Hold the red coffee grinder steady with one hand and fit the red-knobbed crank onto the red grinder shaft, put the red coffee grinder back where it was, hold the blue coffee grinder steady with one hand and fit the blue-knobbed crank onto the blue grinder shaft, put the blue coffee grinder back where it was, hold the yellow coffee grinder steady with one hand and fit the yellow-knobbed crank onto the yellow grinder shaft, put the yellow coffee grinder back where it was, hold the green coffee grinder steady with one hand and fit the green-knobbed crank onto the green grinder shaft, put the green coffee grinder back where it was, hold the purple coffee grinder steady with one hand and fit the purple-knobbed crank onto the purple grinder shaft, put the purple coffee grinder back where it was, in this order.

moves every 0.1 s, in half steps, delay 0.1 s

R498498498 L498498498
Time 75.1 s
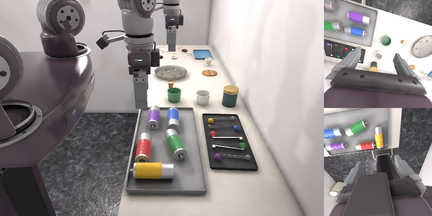C531 R487575388500600499503499400094e458461358 L509572494500600500497500600094e467472458

B500503499
B500512498
B499523497
B499534495
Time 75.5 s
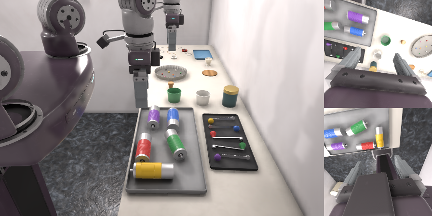C531 R487574390500600500502500400094e457461360 L509572496500600501497499600094e467472460

B499543493
B499551492
B499556491
L498498500 B499559491
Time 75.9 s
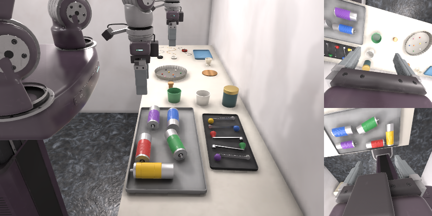C531 R486574409500600499500499400094e456461377 L511572515500600500499500600094e468472477

B499559491
B499557491
B499553491
B499547493
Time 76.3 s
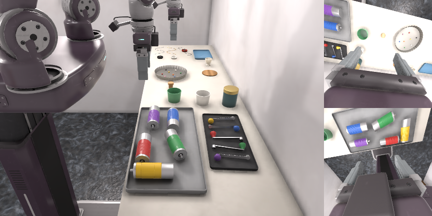C531 R485574432500600499498499400094e455461402 L513573538500600500502500600094e469472501

B499538494
B499528496
B500517497
hold
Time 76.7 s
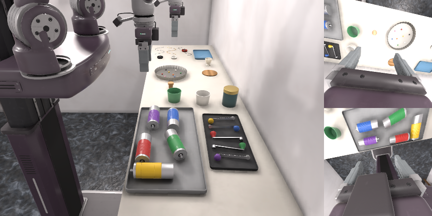C531 R486574446500600499496499400094e455461417 L515573551500600500504500600094e471472516

hold
hold
hold
hold
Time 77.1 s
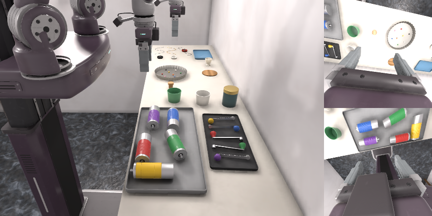C531 R486574446500600500496500400094e455461419 L515572550500600500504500600094e471472518

hold
hold
hold
R513510492502500498464 L492504481500492500485
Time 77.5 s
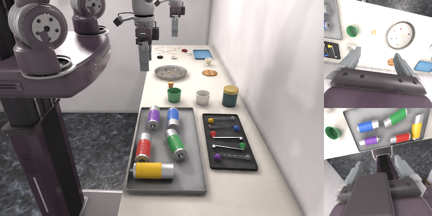C531 R486574447500600499496499400094e455461419 L515573551500600500504500600094e471472518

R534524490504500499500 L487516462500484502500
R564544486506500497500 L480532433501470504500
R593564480511502493500 L475546408501456506500
R614578472513502492500 L468556387501446506500
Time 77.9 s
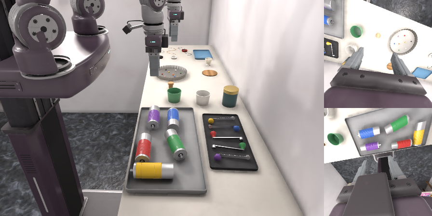C531 R496582445501600503496503400058e462465420 L512578541498600500487499599079e471472515

R625584470515502492500 L465560377503442506500
R627586468515502490500 L462560372503440508500
R627586468513502490500 L460562372503440508500
R627586470513502490500 L462562374503440506500
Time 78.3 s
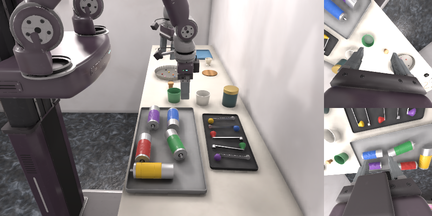C531 R523600438505599514494514401058e483481418 L505591514492600501446495584079e475474504

R625586472515502490500 L462562374503440504500
R618580473515502490500 L462562374505440507500
R610572474513500490500 L462562374505442507500
R587558479511500491500 L462562374505442505500
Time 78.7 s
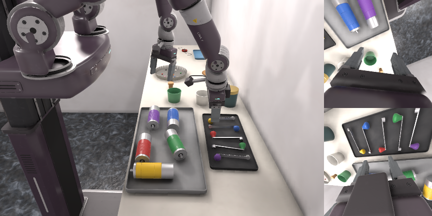C531 R549619432510597524494524403058e499506411 L498605488486599502415488552079e482481489

R562540486507502491500 L463560378507442505500
R535520492505502493500 L467552395505450505500
R516508498 L473542414503460504500
L481528441502472502500
